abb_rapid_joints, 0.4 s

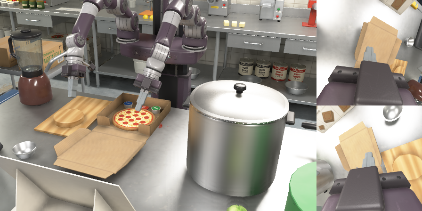R joints 0 48 8 73 26 21 -8, 681 -159 1074, 52 15 -84, -17 -95 -28, 0. L joints -1 57 -5 75 28 23 -12, 695 141 1075, 52 -19 -84, 10 -95 28, 0. Torso joints 820. Base. Camera 1785 613 1681, -84 -30 -45, -34 94 1
T_ROB_R: MoveAbsJ [0.4,48.4,7.6,73.0,25.5,20.9,-7.5], vmax, fine, tool0;
T_ROB_R: g_MoveTo 0.0;
T_ROB_L: MoveAbsJ [-0.5,57.0,-5.1,75.2,27.9,23.4,-12.0], vmax, fine, tool0;
T_ROB_L: g_MoveTo 0.0;
Set_torso [819.5];
Set_base [0.0,0.0,0.0];

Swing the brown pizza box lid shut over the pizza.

T_ROB_R: MoveAbsJ [0.3,47.9,7.5,73.1,25.1,21.2,-7.0], vmax, fine, tool0;
T_ROB_R: g_MoveTo 0.2;
T_ROB_L: MoveAbsJ [-0.6,56.7,-5.4,75.4,27.5,23.8,-11.5], vmax, fine, tool0;
Set_torso [777.1];
Set_base [-0.1,0.0,0.0];
